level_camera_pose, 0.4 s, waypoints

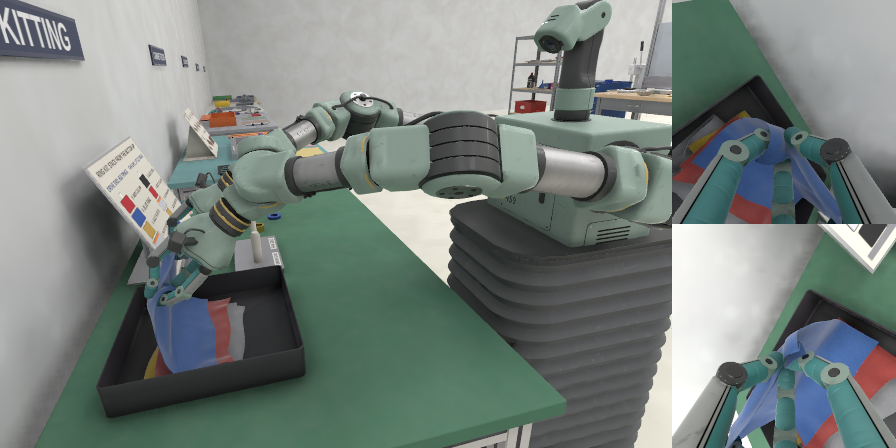R -320 313 705, -73 66 -16, 65 75 14, 2, tips 0 -8 148, 7 6 148, -7 6 148. L -289 315 545, -73 66 -17, -65 -75 -14, 0, tips 0 8 148, 6 -6 148, -5 -4 149. Base. Camera 481, -2 37 93, 100 5 0
R420578426427566484565575514002t500500500i500500500m500500500 L428579386427566483435425486000t500500500i500500500m500500500 B500500500

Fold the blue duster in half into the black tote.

R415583425423562483561578513017t500520488i477486483m524484481 L423584386424562483439422487021t500479488i478516483m525516481
